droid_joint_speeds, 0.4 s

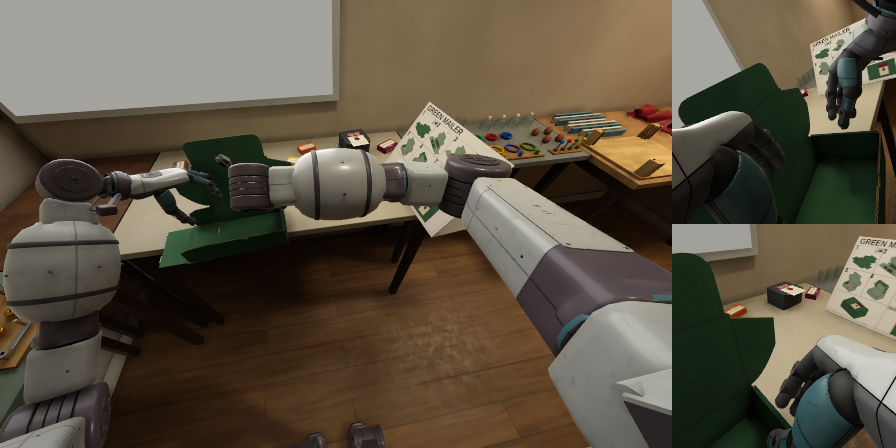R joints 90 21 -85 111 32 -104 146, 685 85 135, 32 35 -88, 60 -80 -10, 26, tips 22 35 153, 30 81 154, 5 82 155. L joints 41 31 4 105 70 -85 -27, 691 287 153, 9 -29 -95, -69 68 -27, 80, tips 22 -7 154, 30 -108 155, 6 -108 154. Torso joints 504. Base. Head -10 50. Camera 176 -13 618, 63 -11 -77, -17 -98 0

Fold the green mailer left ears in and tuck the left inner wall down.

[0.27, 0.09, -0.25, -0.02, 0.08, 0.68, -1.12, 0.78, 0.000, 0.000, 0.000, 0.000, 0.000, 0.000, 0.000, 0.000, 0.000, -0.47, -0.24, 0.51, 0.35, -0.37, 0.29, 1.07, 0.33, 0.000, 0.000, 0.000, 0.000, 0.000, 0.000, 0.000, 0.000, 0.000, -0.002, 0.000, 0.000, 0.000, 0.00, 0.00]
